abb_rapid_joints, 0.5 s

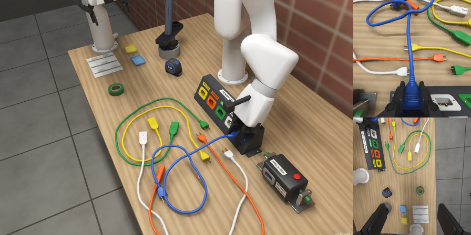R joints 44 -2 1 99 6 78 -3, 389 31 365, 0 13 -99, 73 -68 -9, 89. L joints -86 -2 58 150 60 33 -120, 425 465 74, 39 -30 -87, -62 -78 0, 27. Camera 1080 622 761, -63 -36 -69, -44 89 -6
T_ROB_R: MoveAbsJ [44.5,-2.4,0.5,98.7,5.7,78.4,-2.7], vmax, fine, tool0;
T_ROB_R: g_MoveTo 89.0;
T_ROB_L: MoveAbsJ [-86.3,-1.7,57.6,150.3,60.2,33.1,-119.5], vmax, fine, tool0;
T_ROB_L: g_MoveTo 26.9;

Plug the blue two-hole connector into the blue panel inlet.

T_ROB_L: MoveAbsJ [-85.7,-2.1,57.4,150.1,60.5,33.4,-119.0], vmax, fine, tool0;
T_ROB_L: g_MoveTo 0.4;
